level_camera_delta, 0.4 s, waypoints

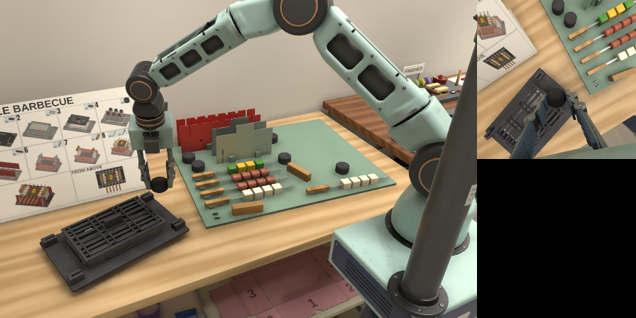R -190 601 870, -1 99 17, 99 -1 13, 40. Base. Camera 1575, 1 53 85, 100 -1 0

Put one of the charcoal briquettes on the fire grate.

R412505460500483501492 B500500500
